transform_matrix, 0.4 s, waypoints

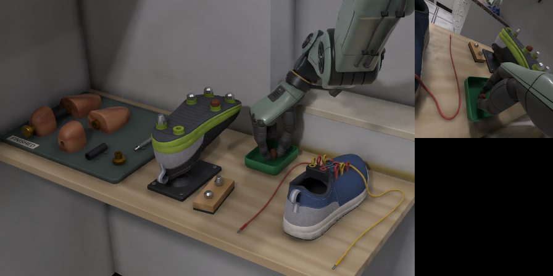R 461 -399 825, 0 0 -100, 63 77 0, 4, tips 20 40 148, 22 71 150, 8 54 76, -13 51 68. Camera -183 850 1647, 48 -73 -49, -85 -53 -4
matrix: -0.775 0.632 -0.001 0.461 0.632 0.775 0.004 -0.399 0.003 0.002 -1.000 0.825; gripper: 0.004; thumb: 0.020 0.040 0.148; index: 0.022 0.071 0.150; middle: 0.008 0.054 0.076; ring: -0.013 0.051 0.068

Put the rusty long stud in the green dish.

matrix: -0.780 0.625 -0.001 0.461 0.625 0.780 0.004 -0.400 0.003 0.002 -1.000 0.825; gripper: 0.005; thumb: 0.019 0.039 0.148; index: 0.022 0.073 0.150
